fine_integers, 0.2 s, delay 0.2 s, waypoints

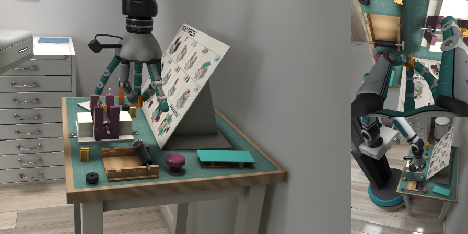R 495 -17 140, 1 0 -100, 50 87 0, 16, tips 0 -16 146, 92 -30 144, 10 13 146, -9 14 146, -99 -33 140. Base. Camera 593 -854 411, -1 94 -35, 100 3 7
49494,-1652,14022,8121,30294,45,1632,0,-1588,14627,9224,-3034,14412,969,1326,14610,-889,1351,14612,-9936,-3258,14035,0,0,0

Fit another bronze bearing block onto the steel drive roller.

43986,625,14831,-119,31426,-4,185,0,-81,13735,9129,-3028,14459,537,52,13912,-472,73,13915,-10041,-3298,13988,0,38,0
